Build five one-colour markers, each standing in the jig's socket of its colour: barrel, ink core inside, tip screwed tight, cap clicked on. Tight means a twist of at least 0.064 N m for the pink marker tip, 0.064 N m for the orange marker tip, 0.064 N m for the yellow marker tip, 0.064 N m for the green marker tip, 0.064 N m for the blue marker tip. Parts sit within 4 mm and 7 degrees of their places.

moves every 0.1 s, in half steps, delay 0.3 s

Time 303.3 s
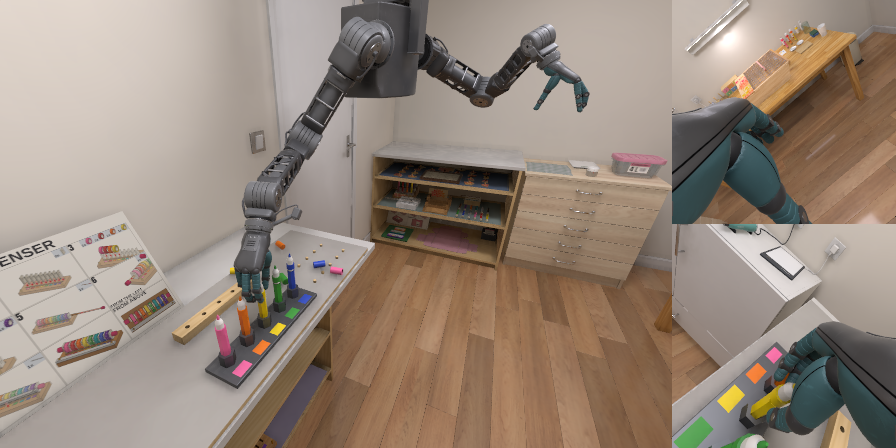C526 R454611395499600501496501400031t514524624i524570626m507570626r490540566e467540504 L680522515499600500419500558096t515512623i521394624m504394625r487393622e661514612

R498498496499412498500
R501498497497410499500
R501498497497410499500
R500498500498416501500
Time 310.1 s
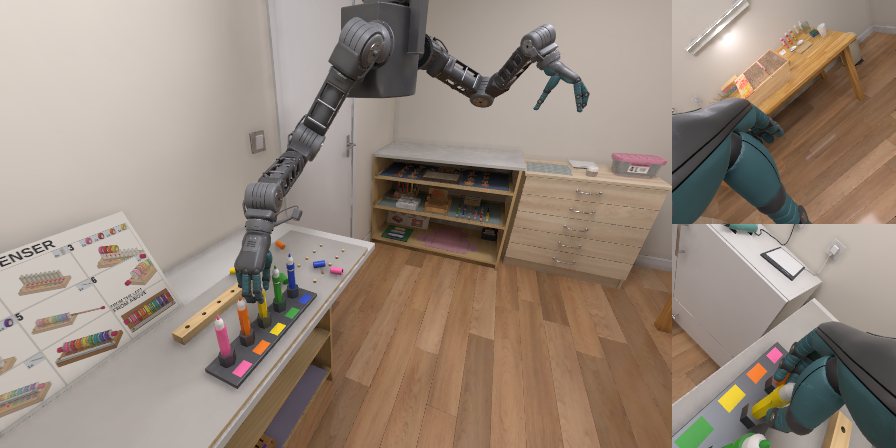C526 R454611394499600500496500400031t515524624i524569626m506570625r490540566e469542504 L680522515499600500419500558096t515512623i521394624m504394625r487393622e661514612

R500498496499412498500
R496496497499410498500
R499498498500410500500
R499498498500416500500
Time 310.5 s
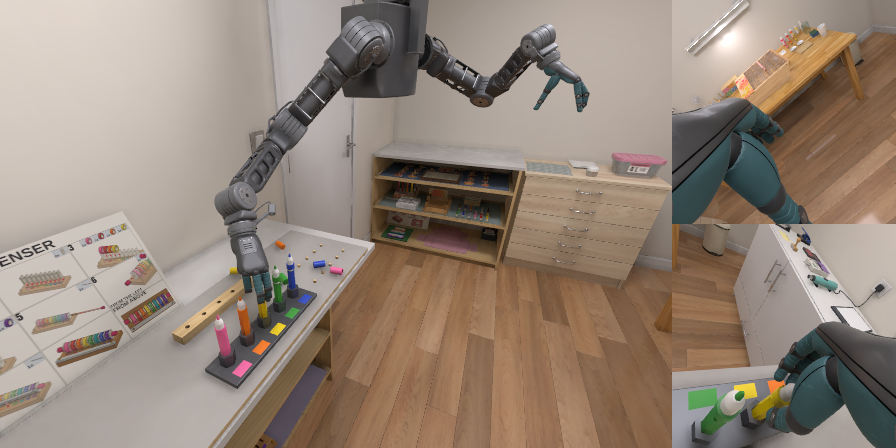C526 R453611395499600500555501416031t515524624i524569626m506570625r490540566e460533494 L680522515500600500419500558096t515512623i521394624m504394625r487393622e661514612

R499500498500426500500
R500500500500450500500
R500498500
hold
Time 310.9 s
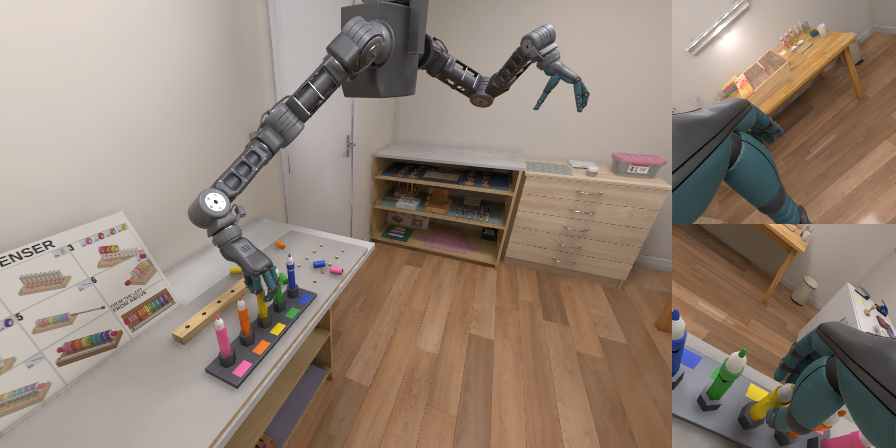C526 R453611394500600500592500461031t515524624i524569626m506570625r490540566e461528475 L680522515500600500419500558096t515512623i521394624m504394625r487393622e661514612

hold
R499500498500502500500t500503500i500496500m500498500
R498500501500504500500t500505500i500493500m500495500
R500500500500506500500t500505500m500495500
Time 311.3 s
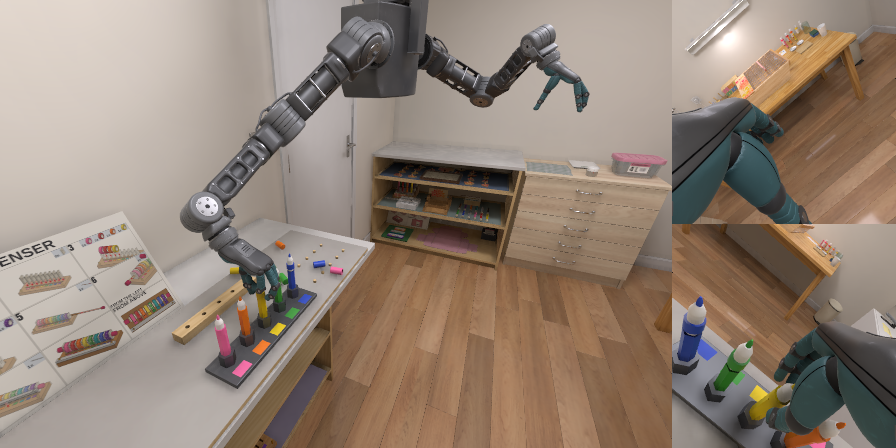C526 R453610394500600500595500470031t515524624i524569626m506570625r490540566e462527471 L680522515500600500419500558096t515512623i521394624m504394625r487393622e661514612

R500500500500506500500t500505500i500493500m500495500
R500500500500506500500t500505500i500493500m500495500
R498500501500510500500t500504500i500493500m500495500
R500500500500524500500t500499500i500498499m500495500
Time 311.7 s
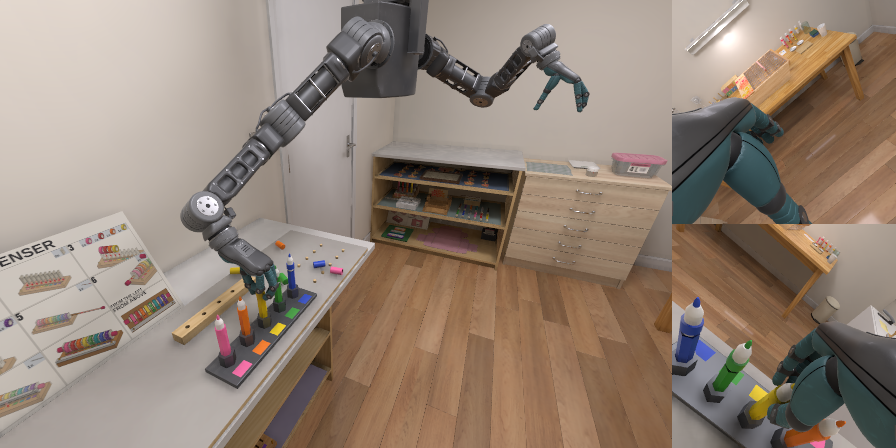C526 R453610394500600500594500467019t515529624i524562626m506564625r490540566e462527473 L680522515500600500419500558096t515512623i521394624m504394625r487393622e661514612

R500502500500544500500m500494500
R501502502500572500500t501508498i499494498m500498499
R500502500500594500500t501516496i499492498m500498498r500501498
R501502502500598500500t502520495i498491498m500496497r500500497e504530598
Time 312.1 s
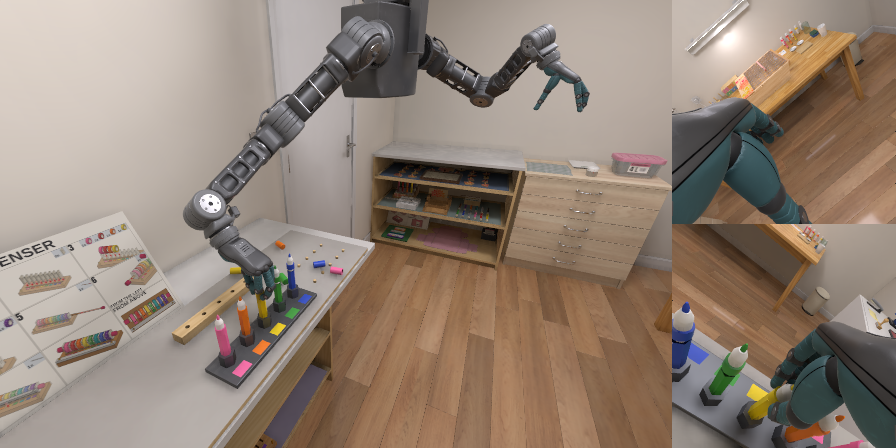C526 R453610394500600500587500451016t515528625i524559626m506559626r490540566e461529479 L680522515500600500419500558096t515512623i521394624m504394625r487393622e661514612

R500500500500592500500t503518495m500494497
R500500500500588500500t503516495i498490497r500500497e522528560
R500500500499586498500r500500497
R502500499499586498500
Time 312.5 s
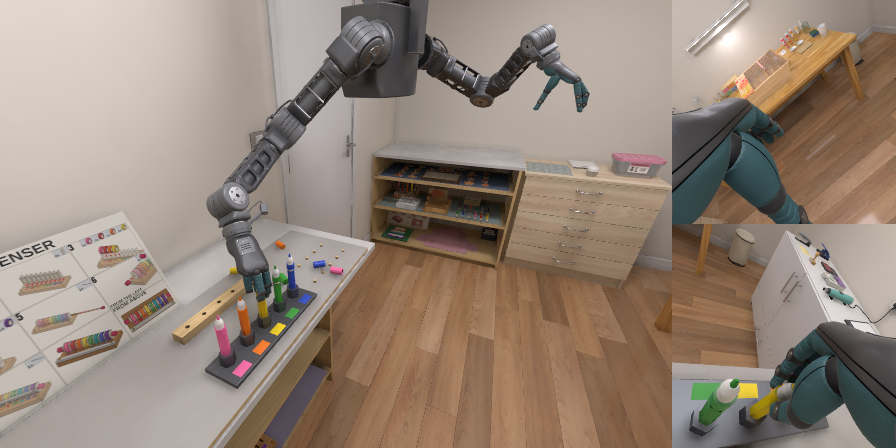C526 R453611394499600501540501408013t514531625i524558626m506560626r490540563e461534498 L680522515500600500419500558096t515512623i521394624m504394625r487393622e661514612

R499500498500588500500t503516495r500501497e590564517
R499500498502592499500
R500502500502598499500
R498502501503606501500t504516495m499493496r500501498
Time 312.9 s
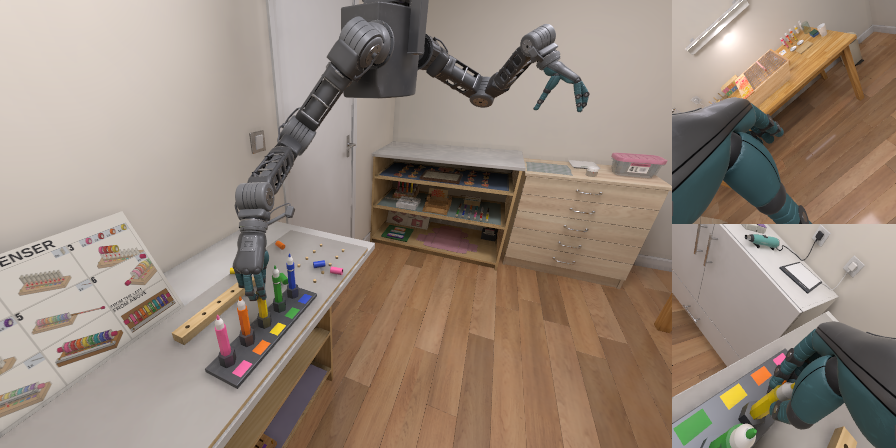C526 R453611394500600500480500402013t514531624i525558626m507560625r490540560e472544505 L680522515500600500419500558096t515512623i521394624m504394625r487393622e661514612

R500502500503614501500
R500502500503616501500
R501500502503606501500t504516495i497490496m500494497r500501499e577502410
R501500502503568501500
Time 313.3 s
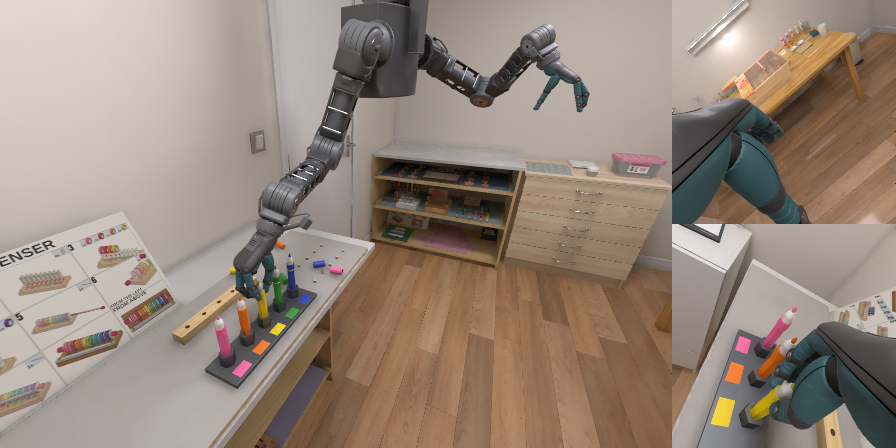C526 R453611394501600499420500440013t514531624i525558626m506560625r490542557e497555497 L680522515500600500419500558096t515512623i521394624m504394625r487393622e661514612

hold
Rt504514496i497491497m500495498
Rt503512497i497492498m500496499
hold
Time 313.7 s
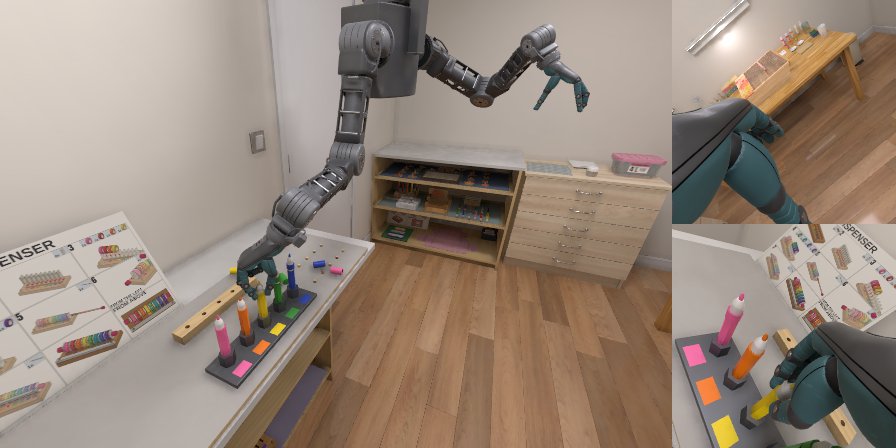C526 R453611395500600499401500486013t515531625i525558626m506560625r490543556e508555485 L680522515500600500419500558096t515512623i521394624m504394625r487393622e661514612

Rt502511497i498492497m500496499
R500502500502494499500t501505499i500496499m500498499
R500502500500484500500t500499500i500501500m500501500
R500500500500468500500t500498500i500503500m500503500
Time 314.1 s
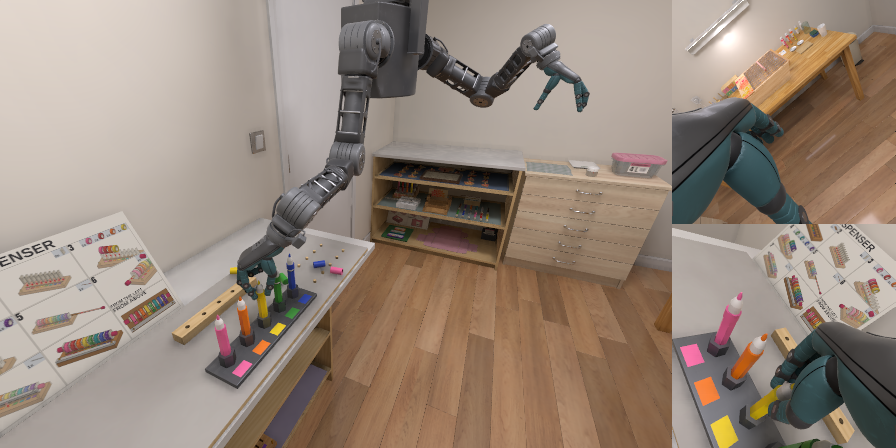C526 R453611395500600500401500486014t515530625i524558627m506560625r490543556e508555485 L680522515500600500419500558096t515512623i521394624m504394625r487393622e661514612

R501500502500452500500t500496500i500505500m500505500
R500500500500434500500t500492500i500513499m500510500r500499503
R500500500500418500500t500495500i499510499m500507500r500499505
R500500500498404501500t500498499i499506499r500499505
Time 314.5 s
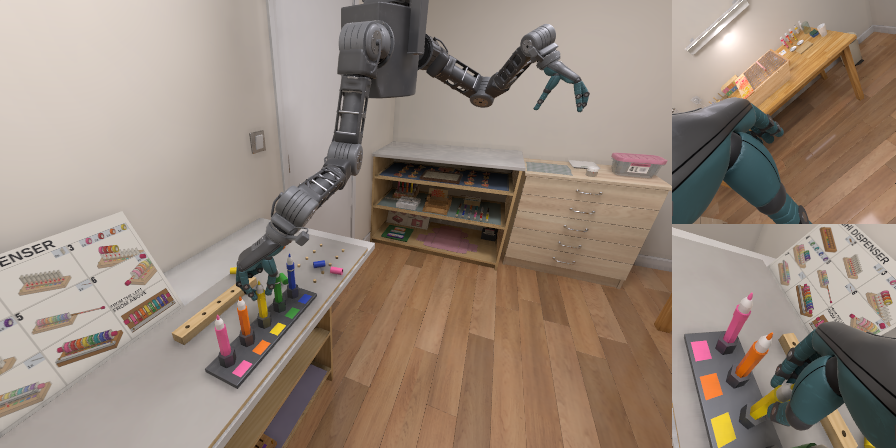C526 R453611395500600500406500466019t515528625i524561627m506563625r490543556e504555490 L680522515500600500419500558096t515512623i521394624m504394625r487393622e661514612

R500500500497396499500i500500499r500499505e382462558
R500500500497398499500t500501500i500499500r500499505
R499498498499406498500r500499504
R502498499499412498500
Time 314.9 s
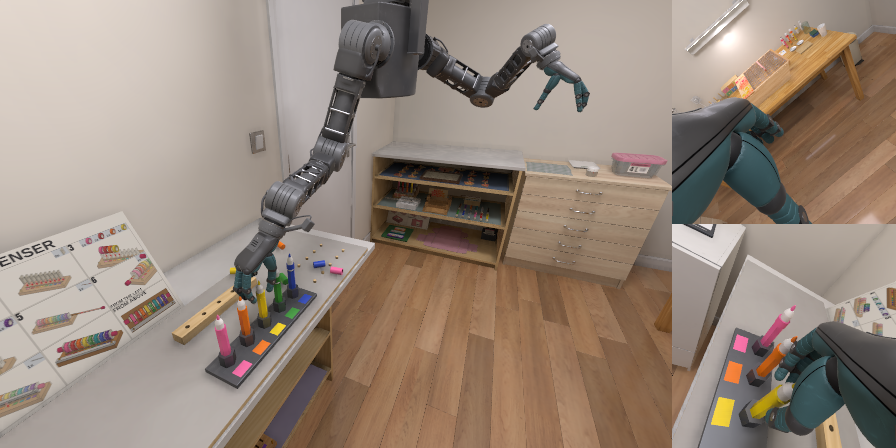C526 R453611395499600501445500416032t515523624i524570625m506570625r490541562e487552502 L680522515500600500419500558096t515512623i521394624m504394625r487393622e661514612

R499498498499412498500e406430478
R498500501499414498500
R500500500499414498500
R500500500499410498500
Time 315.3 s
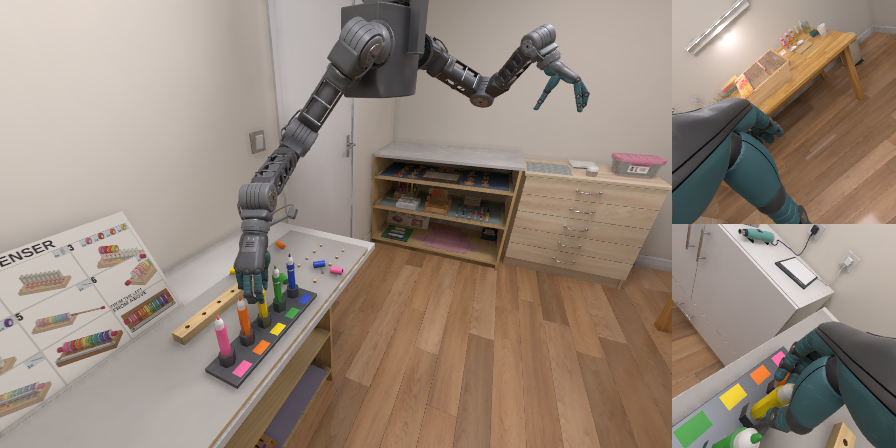C526 R453611395499600501507501400031t515524625i524570626m506570625r490540566e465538503 L680522515499600500419500558096t515512623i521394624m504394625r487393622e661514612

R501498497499408498500
R501496497497414499500
R501496497497426499500
R500500500500454500500
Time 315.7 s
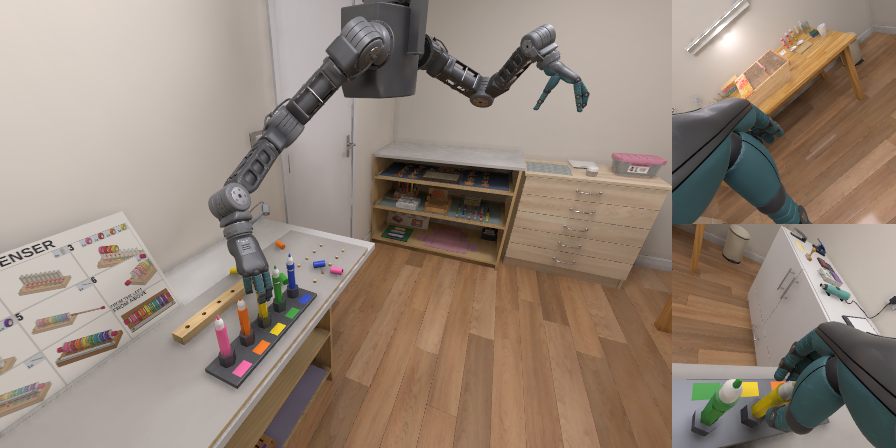C526 R453611395500600501564501423031t515524625i524570626m506570625r490540566e459531491 L680522515500600500419500558096t515512623i521394624m504394625r487393622e661514612

hold
hold
R501500502500500500500
R500500500
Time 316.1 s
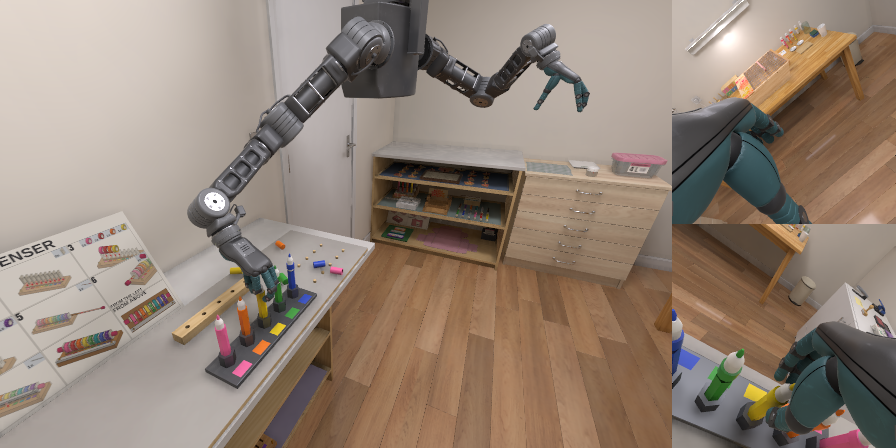C526 R453611394500600500587500450031t515524625i524570626m506570625r490540566e460529479 L680522515500600500419500558096t515512623i521394624m504394625r487393622e661514612

hold
Rt500506500i500494500m500495500
R500500500500502500500
R499500498500504500500t500506500i500494500m500495500
R500500500500506500500t500505500i500494500m500495500
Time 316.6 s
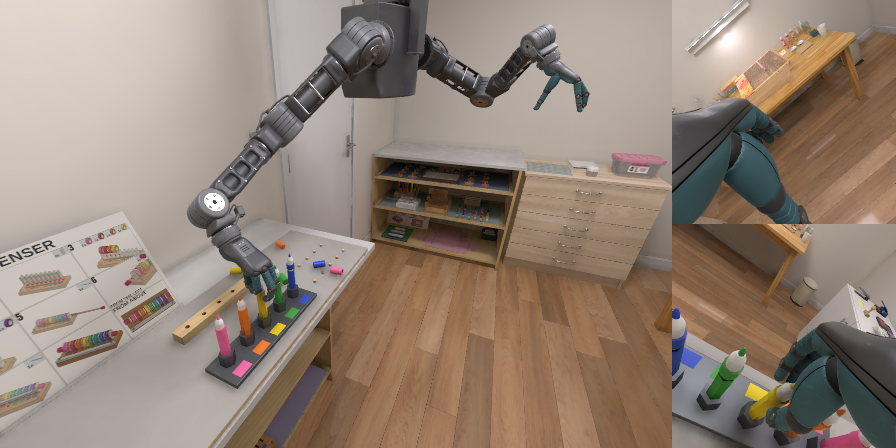C526 R453611394500600500587500450031t515524625i524570626m506569625r490540566e460529480 L680522515500600500419500558096t515512623i521394624m504394625r487393622e661514612

R500500500500506500500t500505500i500494500m500495500
R500500500500506500500t500501500i500498500m500495500
R499500498500510500500t500503499i500497499m500499500
R500500500500524500500t501514496i499493498m500496498r500500499
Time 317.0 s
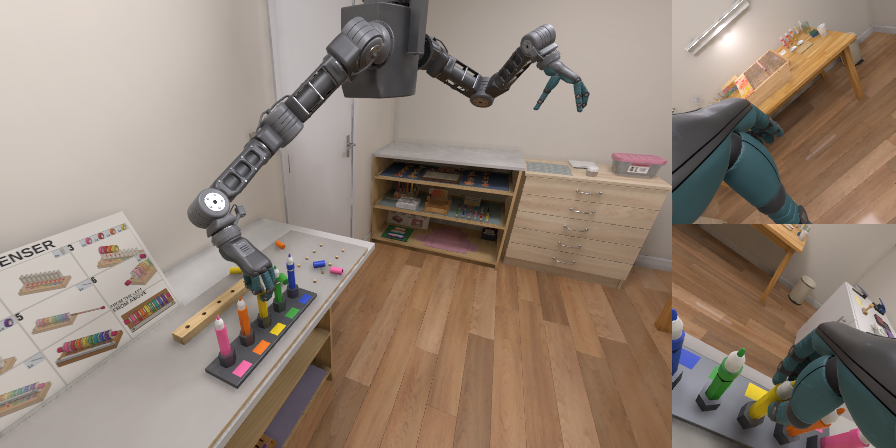C526 R453611394500600500585500447017t515531625i524562626m506563625r490540566e460529481 L680522515500600500419500558096t515512623i521394624m504394625r487393622e661514612

R500500500500544500500t502526491i498488496m499491495r500500497
R501502502502568499500t504532487i497484494m499486493
R502502499502584499500r500500497e508526578
R502500499500590500500i497483493m499485493r500500497e524536575
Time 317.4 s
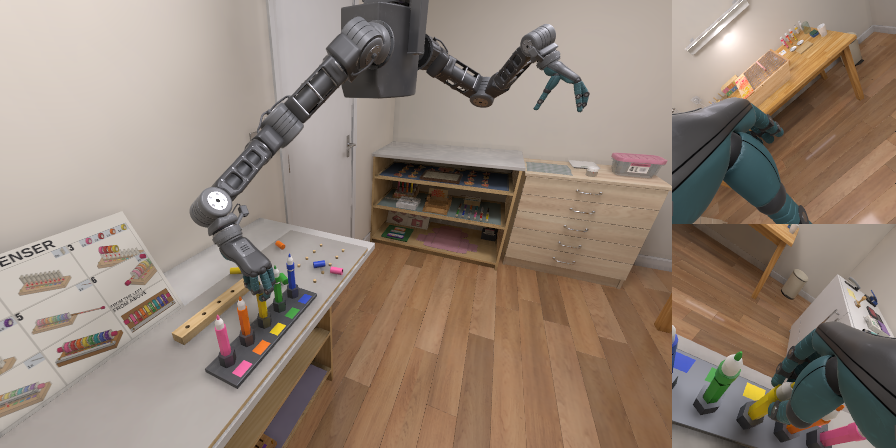C526 R453611394500600500578500437014t515532625i524560626m506561625r490541565e459531486 L680522515500600500419500558096t515512623i521394624m504394625r487393622e661514612

R502500499500590500500
R500500500500586500500i496484494r500501497e546540547
R499500498500584500500
R500500500500584500500t506529487r500501497e577556517
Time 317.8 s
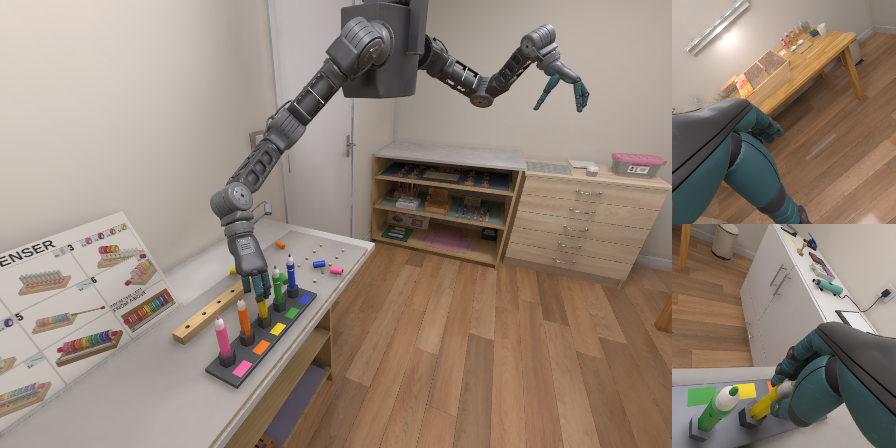C526 R453611394500600500531501405011t514534624i525559625m505561625r490541561e463536501 L680522515500600500419500558096t515512623i521394624m504394625r487393622e661514612

R497500499500592500500
R497500499502598499500
R500502500502602499500r500501498
R498500501503598501500
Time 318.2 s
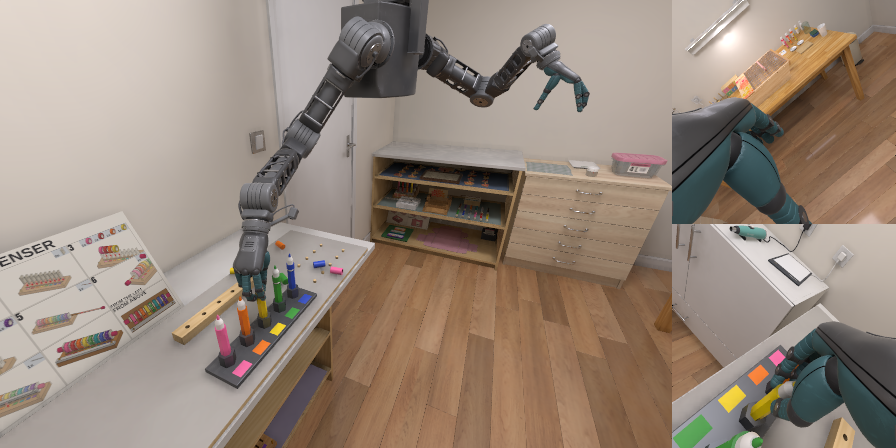C526 R453611394500600500472500404011t514534624i525559626m505561625r490542558e478547505 L680522515500600500419500558096t515512623i521394624m504394625r487393622e661514612

R501500502503564501500
R501500502503526501500
R496502502
hold
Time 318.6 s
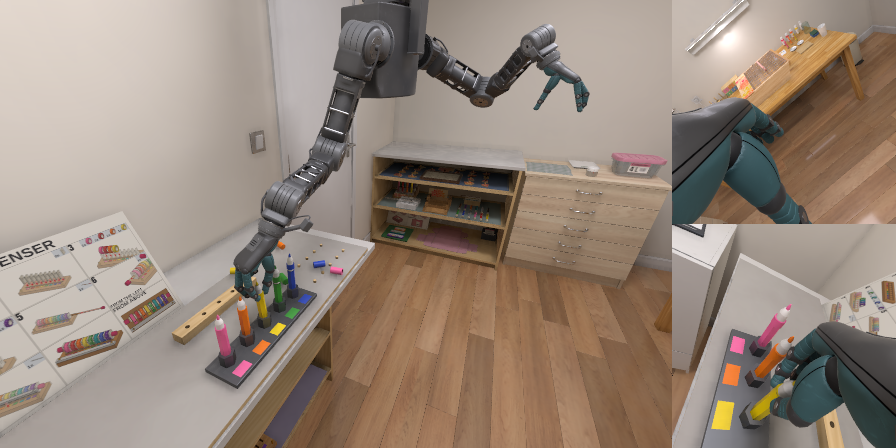C526 R453611394501600499418500443011t515534624i525559626m505561625r490543556e498555496 L680522515500600500419500558096t515512623i521394624m504394625r487393622e661514612

hold
R500502500500518500500
R500502500500536500500
R502500499502544499500i496484493m501485493
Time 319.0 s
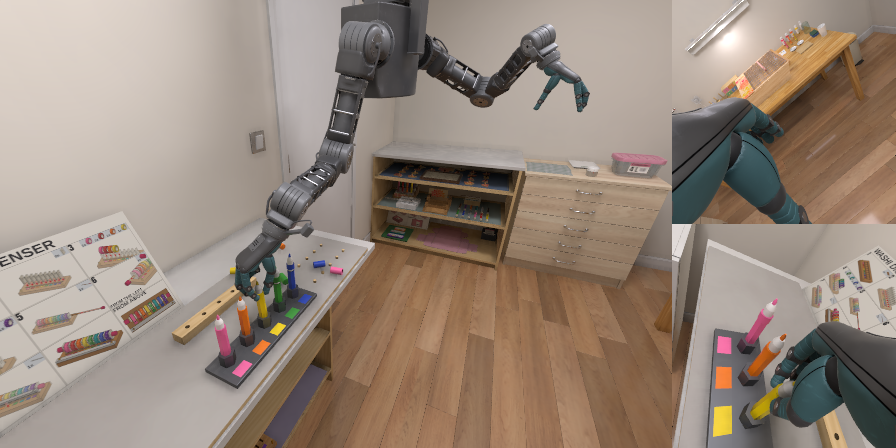C526 R453611394500600500415500447011t515534624i525559626m505561625r490543556e499555495 L680522515500600500419500558096t515512623i521394624m504394625r487393622e661514612

R500500500503542501500
R500500500501528502500
hold
hold
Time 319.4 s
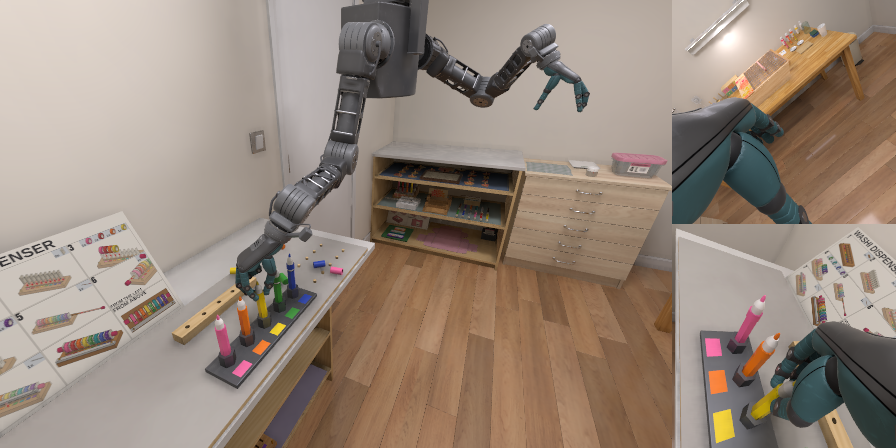C526 R453611394500600500405500468011t514534624i525559625m505561625r490543556e505555488 L680522515500600500419500558096t515512623i521394624m504394625r487393622e661514612

hold
R500500500501522497500e505496478
R500500500501546497500
R500500500502560499500t508530487
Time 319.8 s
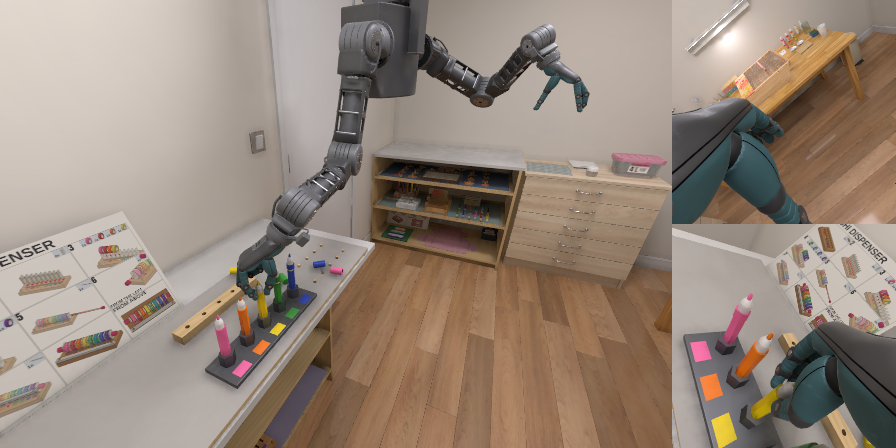C526 R453611394499600500403499476011t513533624i525558625m506561625r490543556e506555487 L680522515500600500419500558096t515512623i521394624m504394625r487393622e661514612

R500500500500560500500
R500500500500560500500t511530487
R499500503502558499500
R499500503502558499500
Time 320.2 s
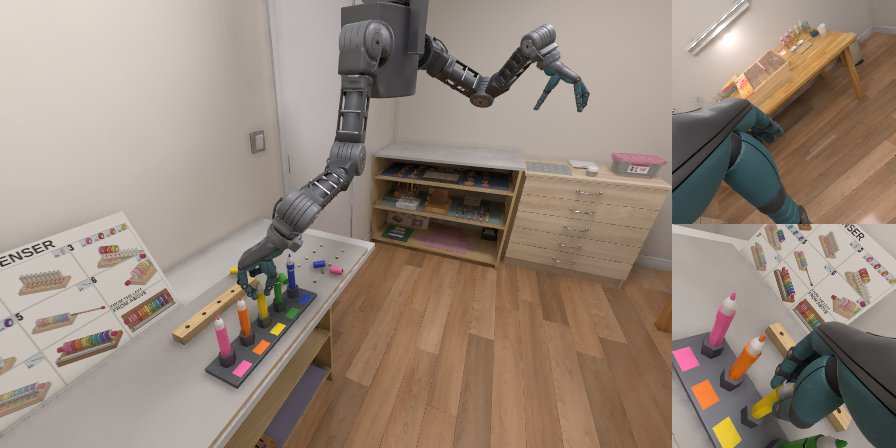C526 R453611394500600500400500507011t511533624i524558625m507561625r490543556e510553477 L680522515500600500419500558096t515512623i521394624m504394625r487393622e661514612

R500500500500498500500t514531487
R500500500
hold
hold
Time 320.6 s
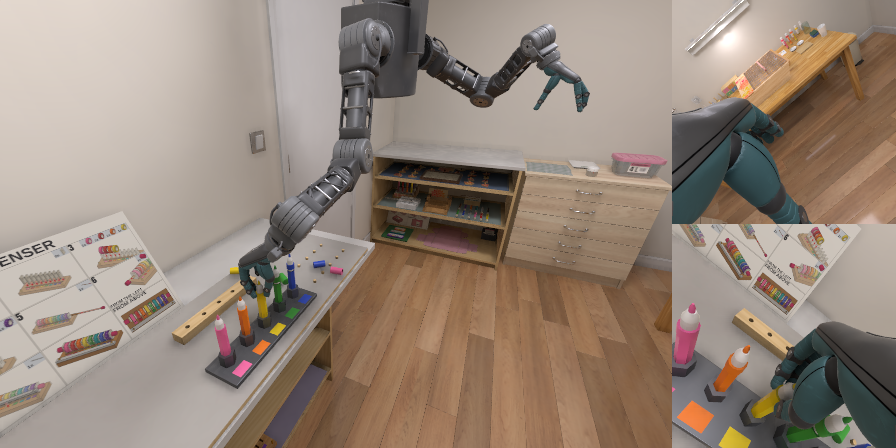C526 R453611394500600500410500544011t509534624i524557625m507562625r490543556e511549468 L680522515500600500419500558096t515512623i521394624m504394625r487393622e661514612

Rt515531486
hold
hold
hold
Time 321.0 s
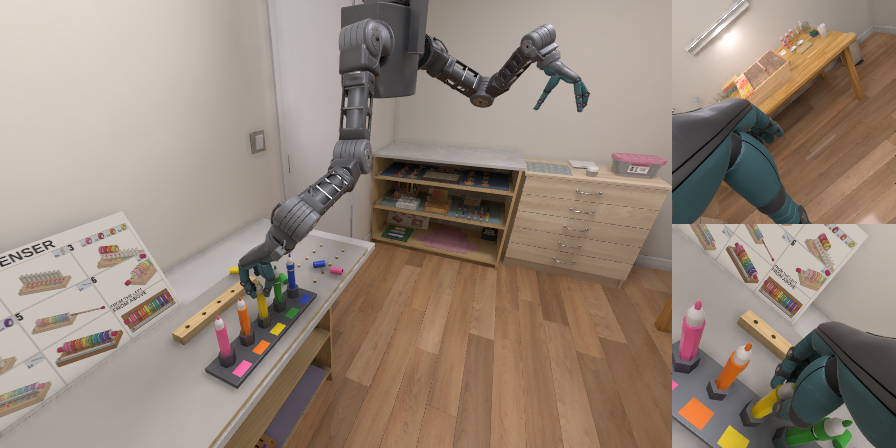C526 R453611394500600500405500531011t511533624i524557625m507561625r490543556e511550471 L680522515500600500419500558096t515512623i521394624m504394625r487393622e661514612

R500500500500492500500t509518494i498492497m499491496
R502500499500482500500t501502500i500499500m500499500
R502500499500466500500t500498500i500502500m500502500
R501498497500452500500t500496500i500504500m500504500
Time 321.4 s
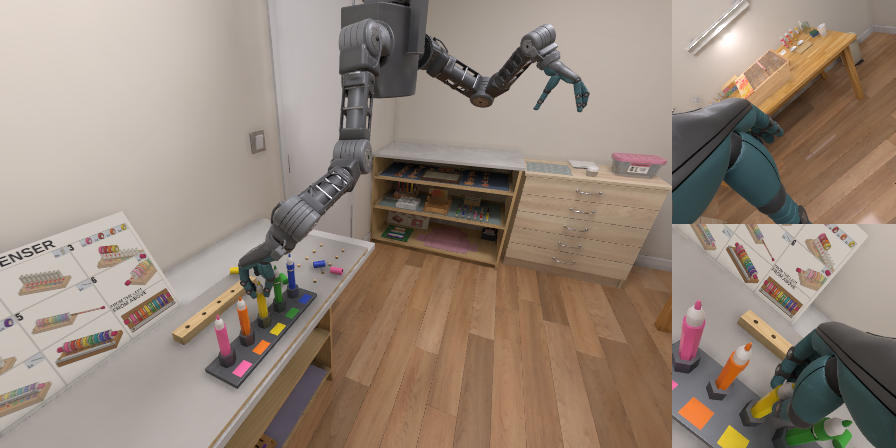C526 R453611394500600500404500529012t512533624i525558625m507561625r490543556e511551472 L680522515500600500419500558096t515512623i521394624m504394625r487393622e661514612

R500492500498434501500t501491500i500509500m500509500r500499502
R499480498498420501500t503490500i499512500m500511500r500499505
R498470501498408501500t503494500i499508500m500505500r500497506e444512588
R499460498499400498500t502499500r500498506e422500588
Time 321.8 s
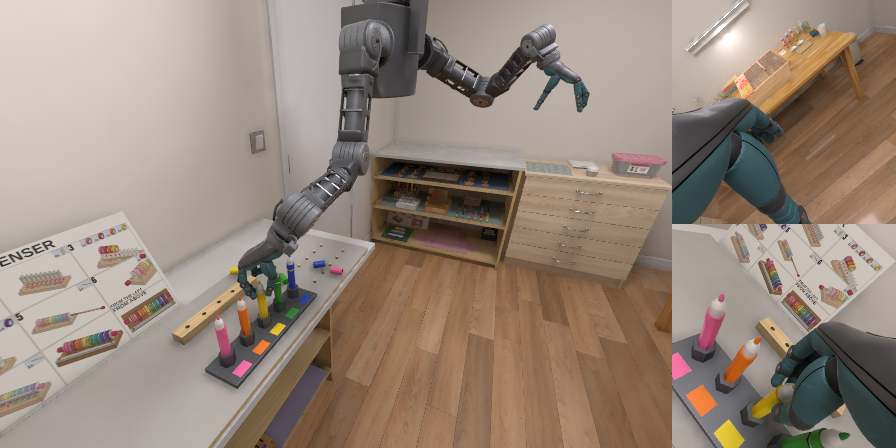C526 R453610394500600500400500496022t512528624i525563625m507566625r490542556e509554481 L680522515500600500419500558096t515512623i521394624m504394625r487393622e661514612

R499456503499396498500t501501500r500499505e406486582 L500500500
R503454501497394499500r500500504e394470570
R506458508497394499500
R508462516497394499500
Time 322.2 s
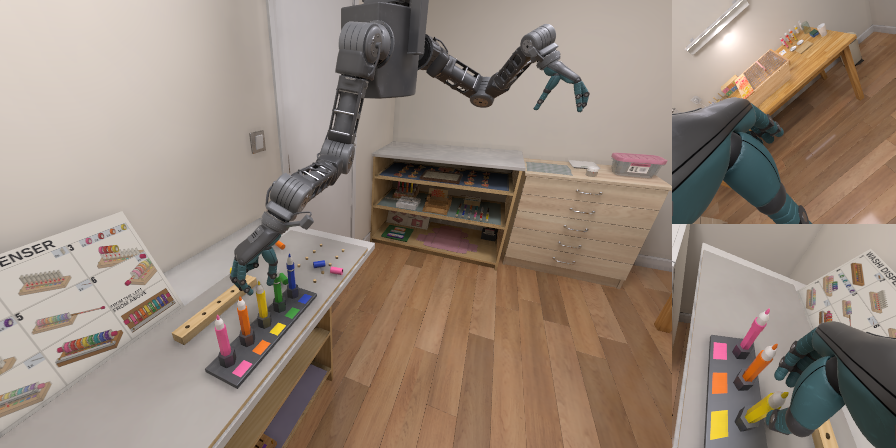C526 R453603394500600501425501434034t514522624i524571625m507571625r490540563e495554498 L680522515499600500419500558096t515512623i521394624m504394625r487393622e661514612

R512472525499394498500
R514482535499394498500e399428526
R516492539499396498500e422436508
R519502540499396498500e444450489
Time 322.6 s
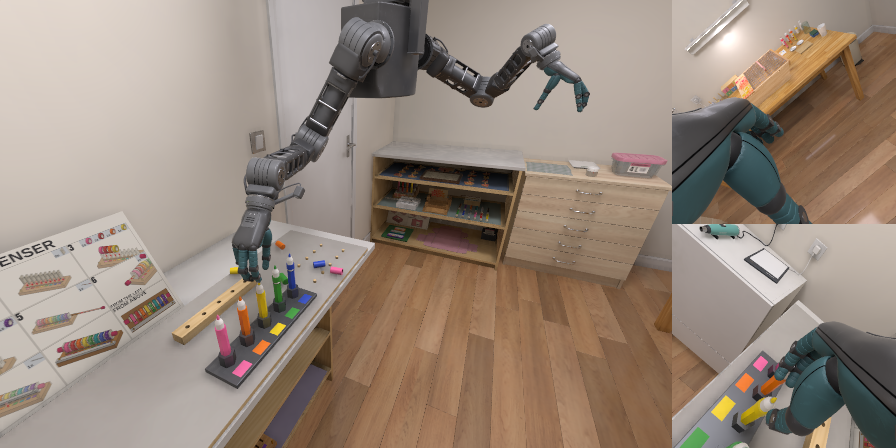C526 R455596397499600500490500400033t514522624i524571625m507571625r490540566e471543509 L680522515499600500419500558096t515512623i521394624m504394625r487393622e661514612

R517512536499394498500e460464466
R515520531499396498500e473476447
R510528522499402498500
R506532513500410500500
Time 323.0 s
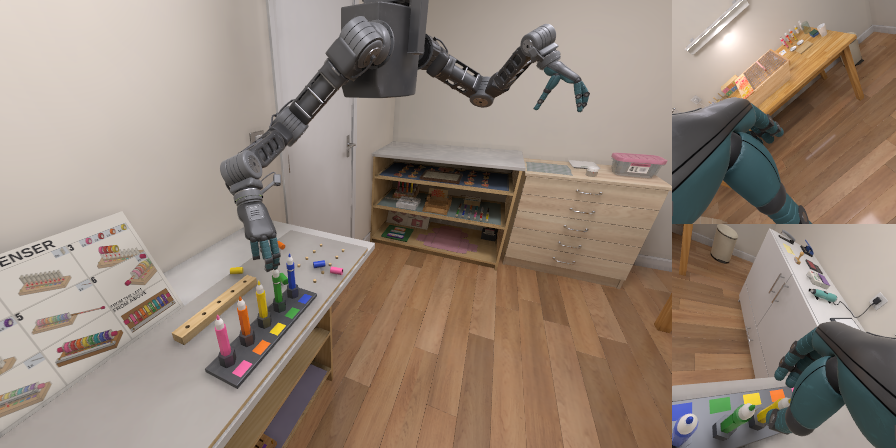C526 R459596405499600500560501420033t514522624i524571625m507571625r490540566e459532508 L680522515499600500419500558096t515512623i521394624m504394625r487393622e661514612

R502532504500420500500
R500528500500432500500
R500528500500446500500
R501528502500458500500
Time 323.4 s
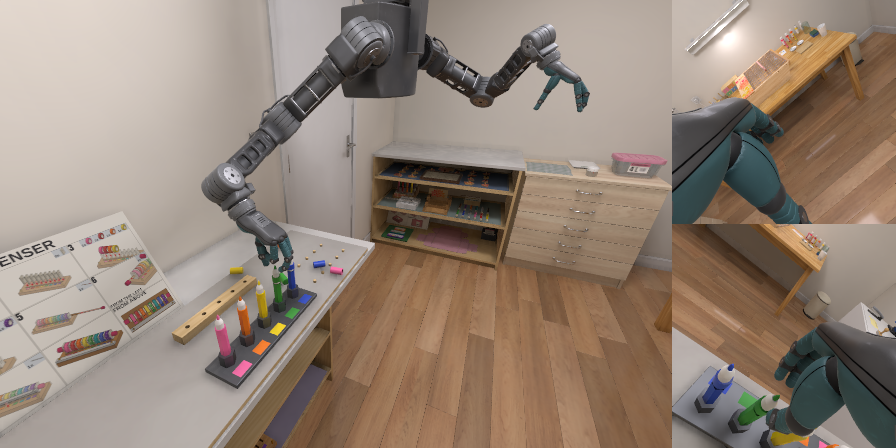C526 R460602408500600500596500472033t514522624i524571625m507571625r490540566e456529494 L680522515500600500419500558096t515512623i521394624m504394625r487393622e661514612

R500526500501472502500
R500522500501482502500
R500514500
hold
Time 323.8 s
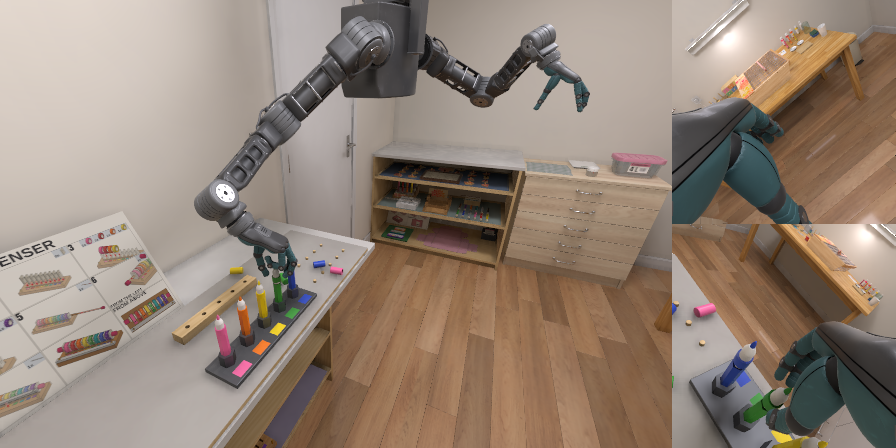C526 R460607408500600500600500503033t514522624i524571625m507571625r490540566e458528483 L680522515500600500419500558096t515512623i521394624m504394625r487393622e661514612

hold
hold
R500500500500502500500t501506500i500496500m500495500
R502500499500504500500
R502500499500506500500i500496500m500495500
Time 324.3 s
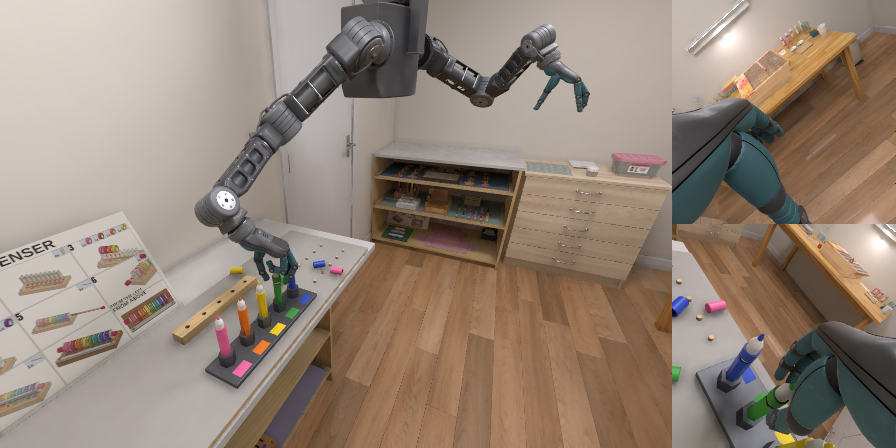C526 R460609408500600500600500507033t514522624i524571625m507571625r490540566e459528481 L680522515500600500419500558096t515512623i521394624m504394625r487393622e661514612

Rt500505500i500496500m500495500
R500500500500504500500t500504500i500496500m500495500
R499500498500504500500t500504500i500496500m500495500
R500502500500504500500t500505500i500496500m500495500
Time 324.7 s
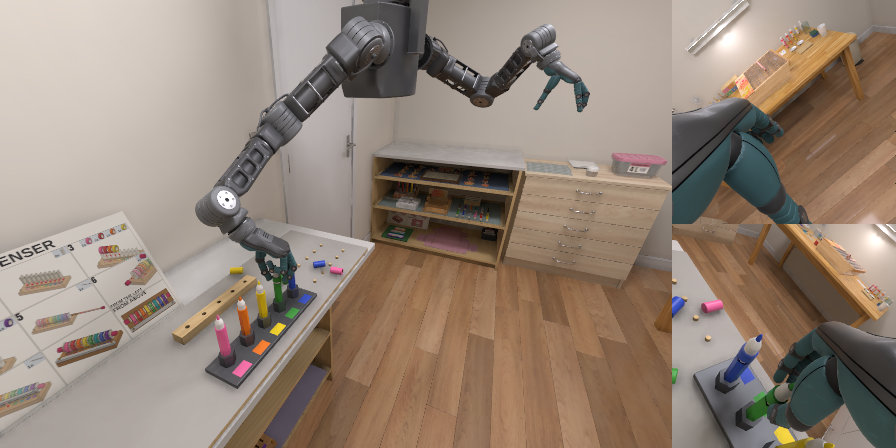C526 R460609408500600500600500504022t515529625i524566625m507565625r490540566e459528482 L680522515500600500419500558096t515512623i521394624m504394625r487393622e661514612

R500502500500508500500t499500500i500495500m500499500
R500502500500522500500t500504499i499499500m500498499
R500502500500544500500t501510497i499498499m499496498r500501498
R501502502502574499500t502516495i499496498m499494497r500500497
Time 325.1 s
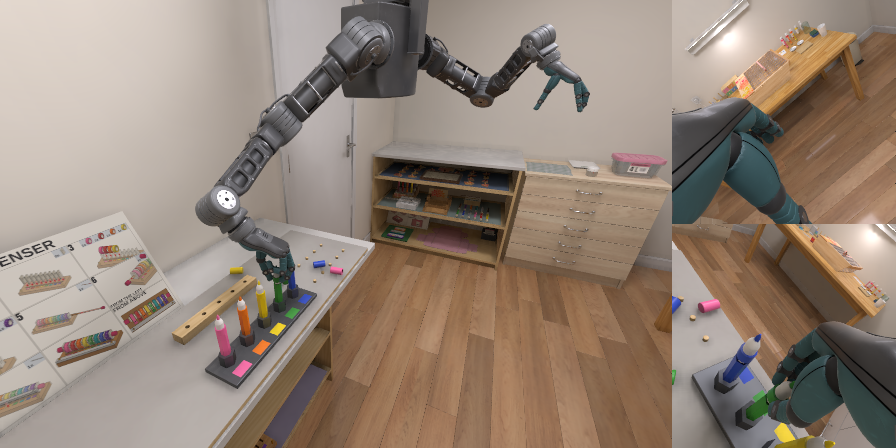C526 R460609408500600500600500500016t515531625i524562626m507561626r490540566e459529482 L680522515500600500419500558096t515512623i521394624m504394625r487393622e661514612

R501504502502598499500t502516495i499494498m499493497
R500502500500610500500i499493498m500493497r500500497
R500502500500612500500r500500497
R502502499499608498500
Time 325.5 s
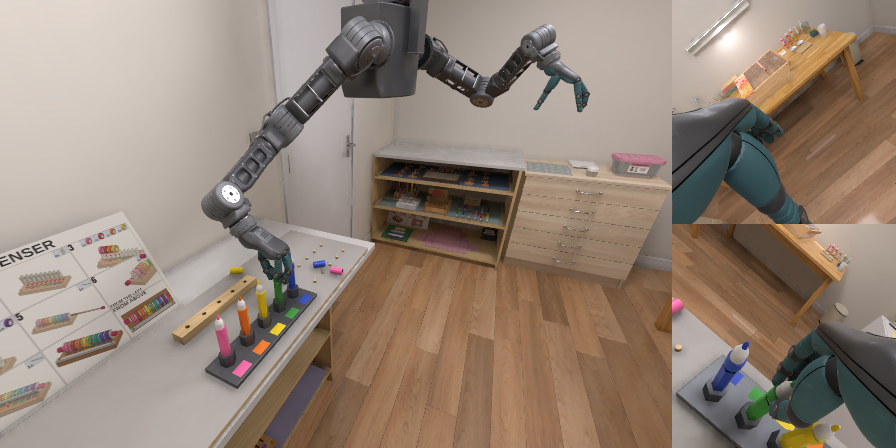C526 R460609408500600501589501454013t515533624i524562625m506560625r490540563e459533496 L680522515500600500419500558096t515512623i521394624m504394625r487393622e661514612

R502502499499602498500r500501497
R502502499500598500500e568544554
R504502498500598500500
R504502498500598500500r500501498
